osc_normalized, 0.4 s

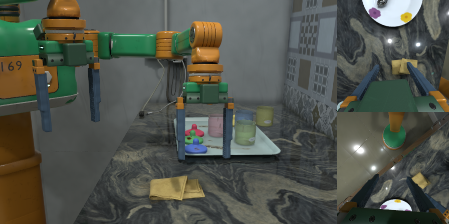R 329 7 177, 0 0 -100, 0 100 0, 80. L 462 214 97, 13 -12 -98, -54 -84 3, 80. Camera 841 -220 327, -72 65 -25, 67 74 0

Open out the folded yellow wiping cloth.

[0.000, 0.000, 0.000, 0.000, 0.000, 0.000, -1.00, -0.004, -0.003, -0.043, 0.000, 0.001, 0.007, -1.00]
